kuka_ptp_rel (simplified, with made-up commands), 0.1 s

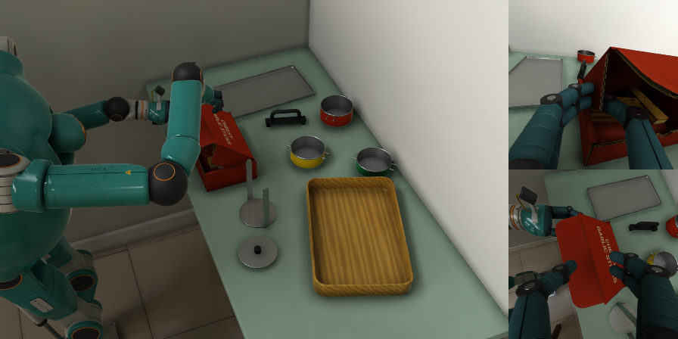R joints 90 37 -61 94 83 -68 82, 507 75 1011, 19 50 -85, 98 -17 12, 46, tips 0 -32 146, 12 31 147, -12 31 147. L joints 4 16 -9 119 4 -30 108, 514 205 880, 96 -19 -18, -17 -98 12, 0, tips 0 9 146, 12 -6 147, -12 -8 146. Torso joints 472. Base. Camera 291 -1271 2151, 18 68 -71, 96 -28 -2

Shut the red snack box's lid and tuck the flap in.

R: PTP_REL {A1 1.85, A2 -4.39, A3 -0.91, A4 -4.86, A5 0.67, A6 -1.48, A7 -3.30}
R: GRIP(46.7)
